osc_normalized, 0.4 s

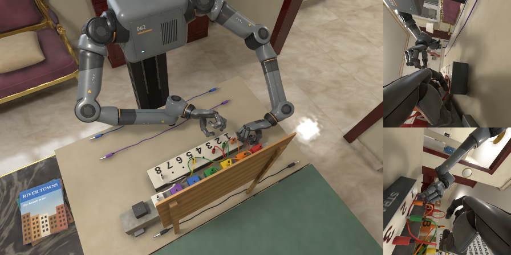R 540 67 996, 96 3 -28, 8 93 35, 12, tips 17 26 107, 26 67 109, 6 44 75, -13 40 66. L 603 193 897, 48 -51 -71, 54 81 -22, 13, tips 17 -26 107, 26 -67 109, 6 -43 75, -13 -40 67. Base. Camera 931 -297 1896, -44 26 -86, 47 88 3

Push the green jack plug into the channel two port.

[0.035, 0.125, -0.221, -0.049, 0.183, -0.033, 0.74, 0.000, 0.000, 0.000, 0.000, 0.000, 0.000, 0.000, 0.000, 0.000, 0.000, 0.000, 0.000, -0.019, 0.128, -0.014, 0.000, 0.000, 0.000, 0.73, 0.000, 0.000, 0.000, 0.000, 0.000, 0.000, 0.000, 0.000, 0.000, 0.000, 0.000, 0.000, 0.000, 0.000, 0.000]
